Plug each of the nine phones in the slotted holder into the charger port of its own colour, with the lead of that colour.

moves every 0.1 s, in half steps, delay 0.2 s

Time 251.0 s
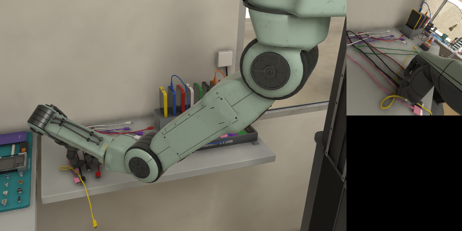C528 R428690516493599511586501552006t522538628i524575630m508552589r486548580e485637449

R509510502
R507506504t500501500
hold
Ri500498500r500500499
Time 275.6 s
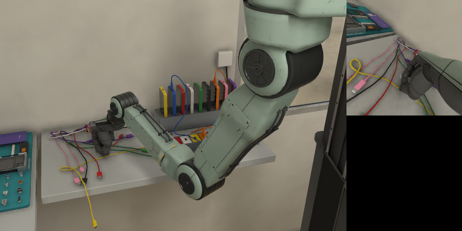C528 R436691535489599494448500585000t523548630i525562631m508554574r486553566e517654452

Rt502518489i503484489
Rt503519488i504483488r500500501
Rt501513491i502489492m500499504r500499503
R500500500t500500496i500502497m500498509r500497507
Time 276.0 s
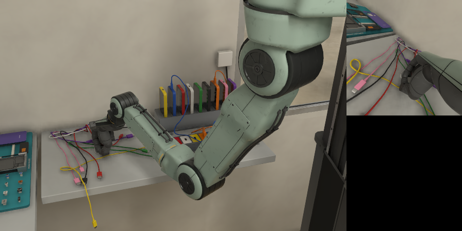C528 R436691535489599494448500585000t523549630i525562631m508554575r486552567e517654452

Rt500491498i499510499m499501510r500498508
Rt499490499i497512500m499501509r500499507
R499496499t500490501m500500507r500499507
R499492501t500496501i499504501m500500502
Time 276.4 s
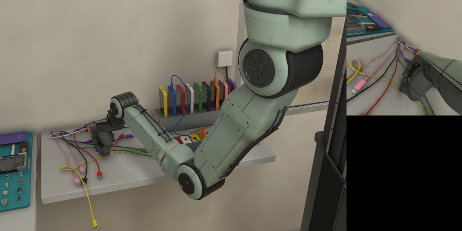C528 R436692535490599494448500585000t523545628i525568629m508553584r486549574e517654452

R502482507500496500500m500499501
R506474514500490500500m500500501
R513464530500478500500
R520460547500468500500
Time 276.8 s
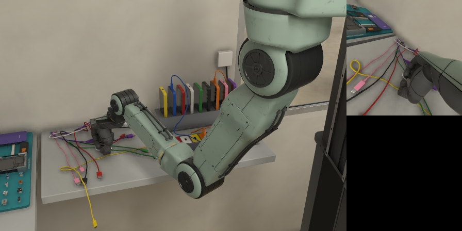C528 R436689536490599494446500584006t522538629i524575631m508553588r486548580e516653453

R525462559500460500500
R528474562497458500500
R523490552499466501500
R515502535501478501500
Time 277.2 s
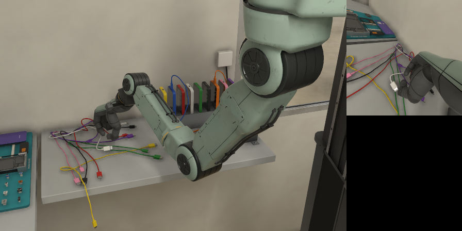C528 R441681547492599491426500567006t522538629i524575631m508553590r486548580e516648463

R508510515500488500500
R503510505
R500508500
hold
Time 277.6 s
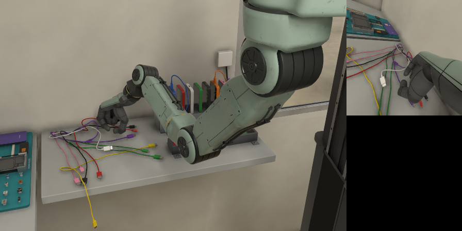C528 R444682553493599489416500555006t522538629i524575631m508553590r486548580e516642473

hold
hold
hold
hold
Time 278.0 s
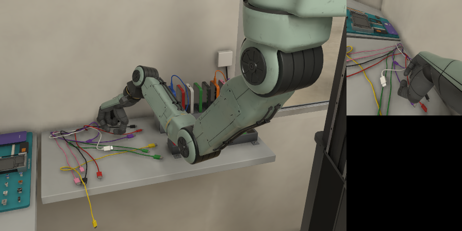C528 R444682554493599489417500555006t522538629i524575631m508553590r486548580e516642473

hold
hold
hold
R500500497500506500500
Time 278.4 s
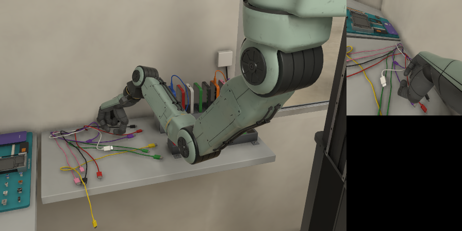C528 R444682553493599490417500555006t522538629i524575631m508553590r486548580e516642473

R500498492500514500500
R498498485500524500500
R497496479500536500500
R497496470500548500500
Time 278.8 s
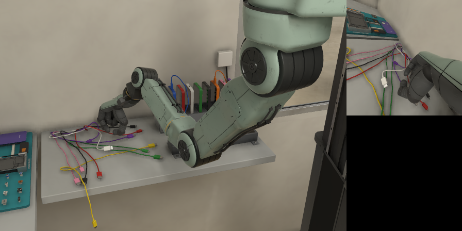C528 R444682552492599490421500561006t522538629i524575631m508553590r486548580e517643471

R495496466501556499500
R495496463501558499500
R494496465500556500500
R495496469500550500500
